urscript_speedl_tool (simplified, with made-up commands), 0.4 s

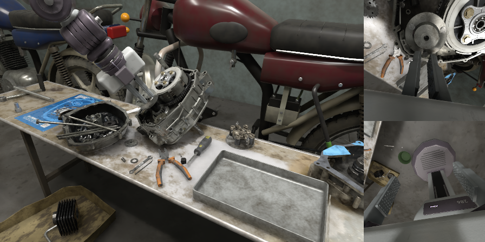R 9 -87 34, 0 100 0, 29 0 -96, 104. L -89 251 596, 54 80 27, 74 -60 31, 14. Camera 406, 0 47 88, 100 0 0

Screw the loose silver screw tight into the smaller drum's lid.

right: speedl(in_tool([0.000, 0.000, 0.000, 0.00, 0.00, 0.00]), a=5)
right: rq_move(0)
left: speedl(in_tool([0.005, 0.012, -0.001, -0.01, 0.02, -1.91]), a=5)
left: rq_move(239)
